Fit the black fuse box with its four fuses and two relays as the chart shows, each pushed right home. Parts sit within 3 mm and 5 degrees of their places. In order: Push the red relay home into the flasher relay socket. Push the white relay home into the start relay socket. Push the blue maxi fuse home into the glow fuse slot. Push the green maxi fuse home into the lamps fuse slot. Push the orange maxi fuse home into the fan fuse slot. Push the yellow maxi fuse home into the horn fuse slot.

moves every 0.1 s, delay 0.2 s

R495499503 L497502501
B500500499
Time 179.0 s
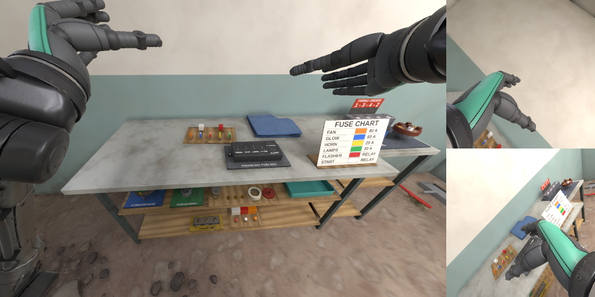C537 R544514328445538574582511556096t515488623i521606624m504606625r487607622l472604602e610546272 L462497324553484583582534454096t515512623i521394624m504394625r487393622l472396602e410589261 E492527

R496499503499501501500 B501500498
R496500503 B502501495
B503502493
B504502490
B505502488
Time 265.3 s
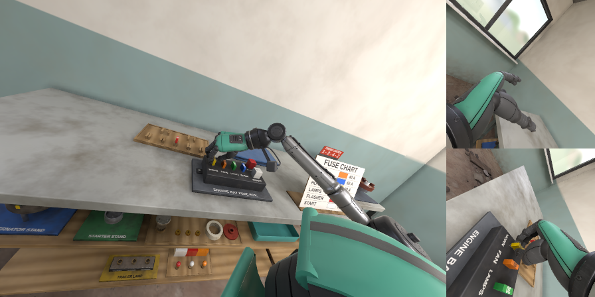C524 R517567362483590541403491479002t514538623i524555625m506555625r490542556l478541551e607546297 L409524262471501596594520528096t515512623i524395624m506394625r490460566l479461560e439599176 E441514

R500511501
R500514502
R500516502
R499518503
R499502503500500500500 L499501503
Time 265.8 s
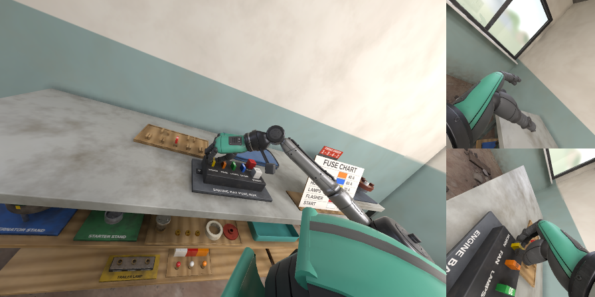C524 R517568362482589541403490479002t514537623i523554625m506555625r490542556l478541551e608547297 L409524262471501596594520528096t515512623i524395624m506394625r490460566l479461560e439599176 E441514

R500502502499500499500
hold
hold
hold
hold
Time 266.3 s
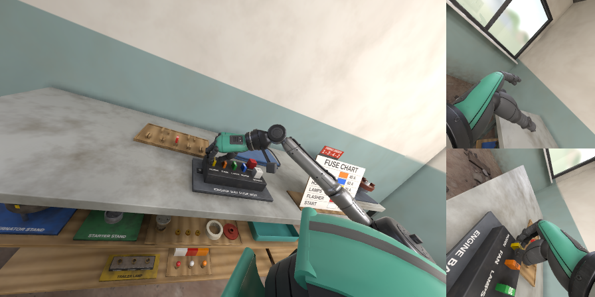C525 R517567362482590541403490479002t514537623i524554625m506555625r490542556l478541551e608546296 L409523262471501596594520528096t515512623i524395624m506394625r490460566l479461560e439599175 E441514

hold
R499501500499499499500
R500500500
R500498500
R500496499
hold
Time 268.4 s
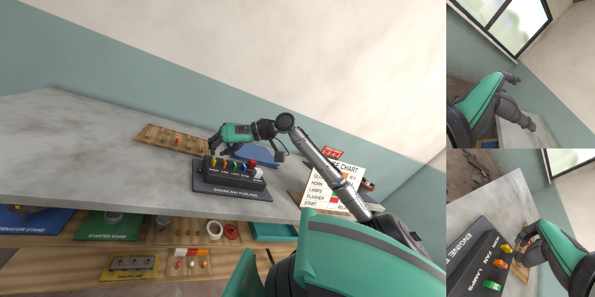C525 R519554360483590540403490479020t514529624i524564626m506564625r490540561l478540555e607544297 L409524262471501596594520528096t515512623i524395624m506394625r490460566l479461560e439599175 E441514

R521465475r500500502e503506493
R520468476500500500500r500500502
R518472478
R513480484
R508487490
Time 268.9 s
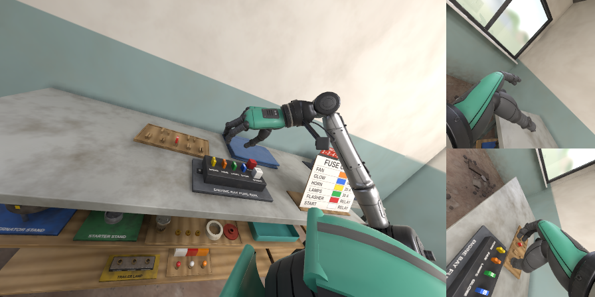C525 R528536348482589541403490479050t514514624i524579625m506579626r490540566l479539559e609546294 L409524262471501596594520528096t515512623i524395624m506394625r490460566l479461560e439599175 E441514

R504494496
hold
hold
hold
hold
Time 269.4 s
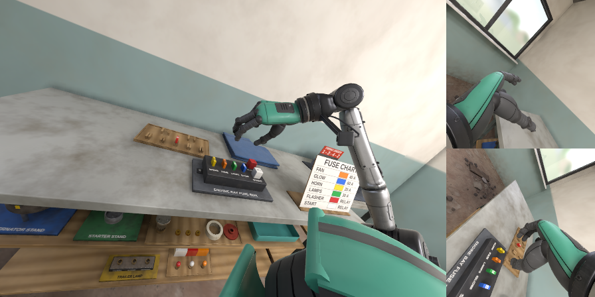C525 R531532345482590541403490479050t514514624i524579625m506579626r490540566l479539559e609546294 L409524262471501596594520528096t515512623i524395624m506394625r490460566l479461560e439599175 E441514

hold
hold
hold
hold
hold
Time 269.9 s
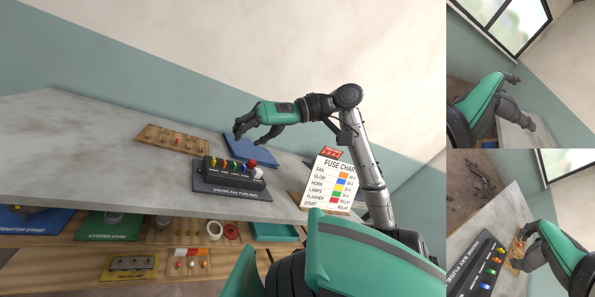C525 R531532345483590541403490479050t514514624i524579625m506579626r490540566l479539559e609546294 L409524262471501596594520528096t515512623i524395624m506394625r490460566l479461560e439599175 E441514

done
